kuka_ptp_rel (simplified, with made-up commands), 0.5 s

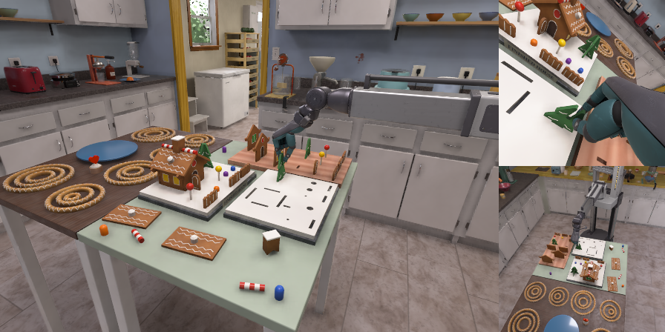R joints -13 88 240 5 -56 -6, 835 210 81, -9 0 -100, 95 31 -8, 0, tips 15 42 122, 16 59 122, 7 33 71, -8 28 64, -17 31 56. Torso joints 687. Base. Camera 272 908 452, 66 -63 -41, -69 -73 1

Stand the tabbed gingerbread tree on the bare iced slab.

PTP_REL {A1 0.05, A2 -0.43, A3 -7.6, A4 0.26, A5 1.97, A6 -0.28}
SET_thumb({thumb_x -0.8, thumb_y -13.6, thumb_z 4.3})
SET_index({index_x -2.5, index_y 13.9, index_z 3.8})
SET_ring({ring_x 0.2, ring_y 0.0, ring_z 0.5})
